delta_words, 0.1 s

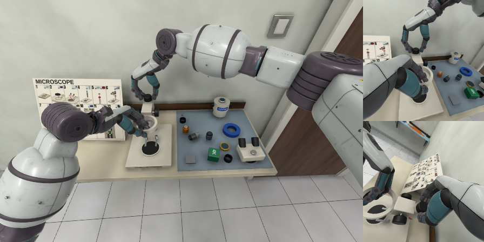R -152 386 584, 0 100 1, -98 0 20, 35, tips 20 29 153, 34 85 154, 8 84 154. L -145 431 407, 57 82 4, 7 0 -100, 5, tips 21 -47 153, 34 -73 155, 9 -73 155. Base. Head -3 43. Camera 1352, 0 68 73, 100 0 0

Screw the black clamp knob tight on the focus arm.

R down 2 near 1 tipnear 1 ccw 20 open 1t500500500i500500500m501501500 L right 0 tipaway 0 close 5t501485495i499506498m499506498 B500500500
